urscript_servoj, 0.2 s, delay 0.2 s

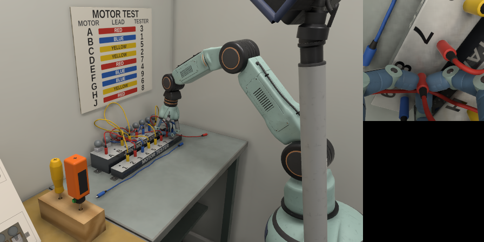R joints 14 29 82 6 52 -17, 564 -129 45, 12 0 -99, 99 1 12, 7, tips 0 -14 132, 9 6 132, -7 5 130. Torso joints 135. Base. Camera -106 853 587, 48 -79 -37, -85 -53 3
servoj([0.2367, 0.5006, 1.4240, 0.0982, 0.8992, -0.2964])
rq_move(243)
set_thumb([0.000, -0.014, 0.132])
set_index([0.009, 0.006, 0.132])
set_middle([-0.007, 0.005, 0.130])
set_torso([0.135])
set_base([0.000, 0.000, 0.0000])

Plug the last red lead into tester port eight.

servoj([0.2391, 0.4739, 1.4024, 0.0947, 0.9471, -0.2943])
rq_move(255)
set_thumb([0.000, 0.002, 0.120])
set_index([-0.010, -0.006, 0.114])
set_middle([0.011, -0.006, 0.115])
set_base([0.000, 0.000, 0.0001])
